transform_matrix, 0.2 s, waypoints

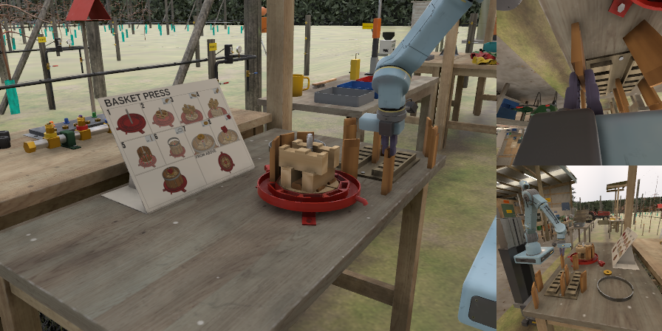R 447 -184 919, 0 -20 -98, 100 0 0, 8. Base. Camera 93 908 1256, 56 -76 -32, -81 -59 -1
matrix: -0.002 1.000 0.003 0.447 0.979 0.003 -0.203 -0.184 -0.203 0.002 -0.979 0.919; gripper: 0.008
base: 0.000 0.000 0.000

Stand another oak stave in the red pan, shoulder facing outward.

matrix: -0.003 1.000 0.003 0.447 0.979 0.003 -0.203 -0.184 -0.203 0.003 -0.979 0.938; gripper: 0.000
